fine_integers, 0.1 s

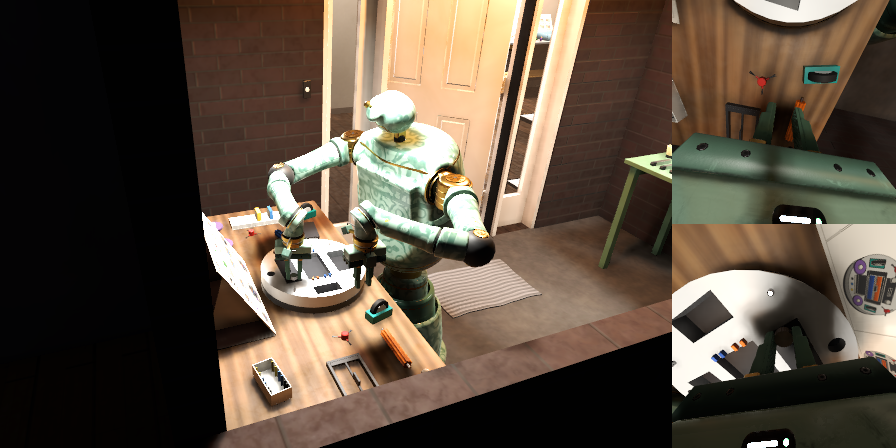R 517 5 92, 0 0 -100, 85 -53 0, 24. L 442 253 179, 0 0 -100, -97 25 0, 24. Base. Camera 1227 1141 1022, -53 -69 -49, -80 60 3
51685,489,9180,27510,15167,-12,2360,44172,25255,17901,-19174,24866,51,2384,0,0,0

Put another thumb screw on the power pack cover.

51790,412,9054,30364,8062,-22,1567,44193,25230,17889,-19170,24870,51,2384,5,1,1
